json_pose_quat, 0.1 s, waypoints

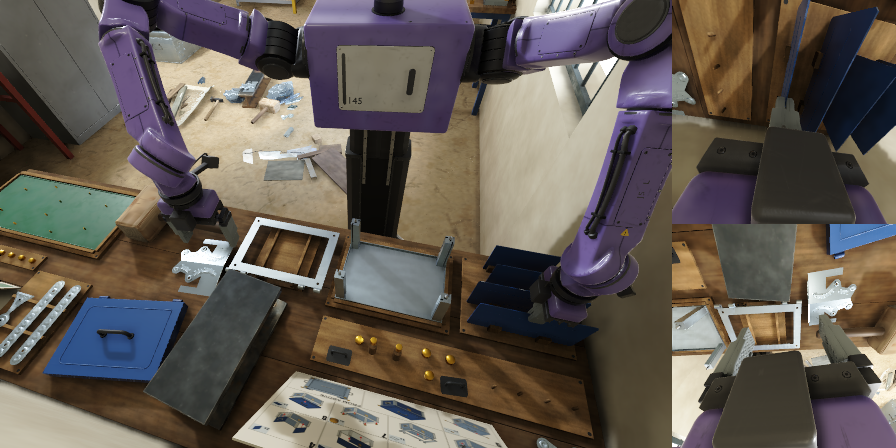R 468 -331 241, 0 0 -100, 0 -100 0, 94. L 504 360 111, 0 0 -100, -99 12 0, 1. Base. Camera 815 9 765, -61 -12 -78, -14 99 -4
{"right": {"position": [0.468, -0.331, 0.241], "rotation": [0.001, 1.000, 0.000, 0.000], "gripper": 0.094}, "left": {"position": [0.504, 0.360, 0.111], "rotation": [0.000, -0.662, 0.749, 0.002], "gripper": 0.001}, "base": [0.000, 0.000, 0.000]}

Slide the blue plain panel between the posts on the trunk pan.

{"right": {"position": [0.468, -0.331, 0.242], "rotation": [-0.001, 1.000, 0.000, -0.004]}, "left": {"position": [0.504, 0.360, 0.131], "rotation": [0.001, -0.657, 0.754, 0.002], "gripper": 0.000}, "base": [0.001, 0.000, 0.000]}
